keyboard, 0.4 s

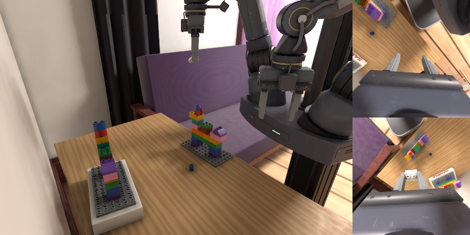R 60 102 707, 0 100 0, -3 0 -100, 31. L 257 220 487, 0 100 0, 97 0 -23, 59. Base. Camera 455, -1 42 91, 100 1 0

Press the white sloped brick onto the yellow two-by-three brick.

R> d6 f64 w12 e23 x30
